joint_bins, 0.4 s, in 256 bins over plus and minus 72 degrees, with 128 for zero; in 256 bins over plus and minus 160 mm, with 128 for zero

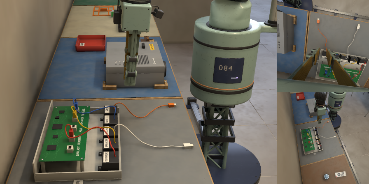R joints 34 33 115 -8 31 55, 588 -400 148, -2 -8 -100, 99 15 -3, 34. Torso joints 158. Base. Camera 1744 -326 648, -90 -4 -43, -4 100 1

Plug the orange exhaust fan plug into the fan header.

134 131 126 157 147 97 49 128 128 128 128
